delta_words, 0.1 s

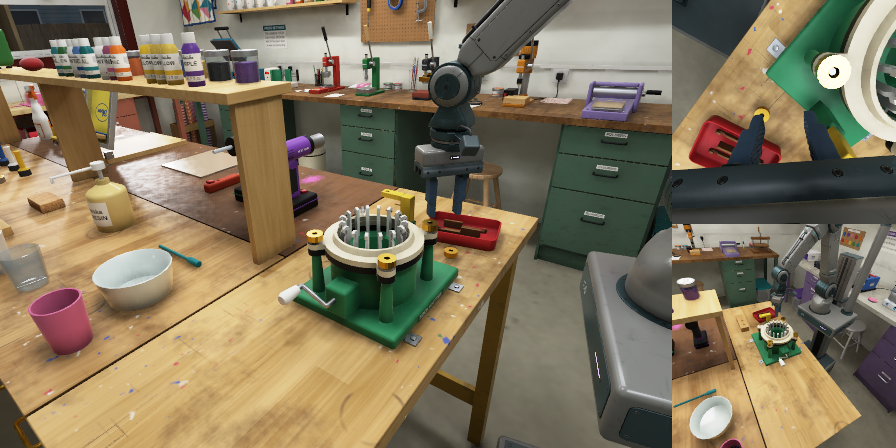R 191 313 678, 0 100 0, -99 0 -16, 40. Camera 1312, -2 44 90, 100 4 0

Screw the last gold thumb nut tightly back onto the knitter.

R right 13 down 13 away 17 ccw 32
